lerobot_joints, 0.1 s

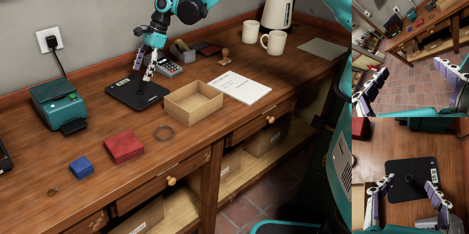R joints 22 57 127 23 76 120, 737 -356 102, 37 26 -89, 57 -82 0, 84. L joints 90 21 159 60 111 51, 237 431 243, 81 -36 -47, -56 -72 -41, 116. Torso joints 191. Camera 476 630 674, 11 -78 -62, -99 -12 -2
{"right_j1.pos": 21.8, "right_j2.pos": 57.2, "right_j3.pos": 127.1, "right_j4.pos": 22.9, "right_j5.pos": 75.7, "right_j6.pos": 120.5, "right_grip.pos": 72, "left_j1.pos": 90.3, "left_j2.pos": 20.9, "left_j3.pos": 158.7, "left_j4.pos": 59.9, "left_j5.pos": 111.4, "left_j6.pos": 50.7, "left_grip.pos": 100, "t1.pos": 190.6}

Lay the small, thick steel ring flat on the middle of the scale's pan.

{"right_j1.pos": 23.2, "right_j2.pos": 51.9, "right_j3.pos": 124.5, "right_j4.pos": 23.4, "right_j5.pos": 75.9, "right_j6.pos": 119.0, "right_grip.pos": 73, "left_j1.pos": 90.2, "left_j2.pos": 20.9, "left_j3.pos": 158.7, "left_j4.pos": 59.9, "left_j5.pos": 111.4, "left_j6.pos": 50.7, "left_grip.pos": 100, "t1.pos": 190.5}
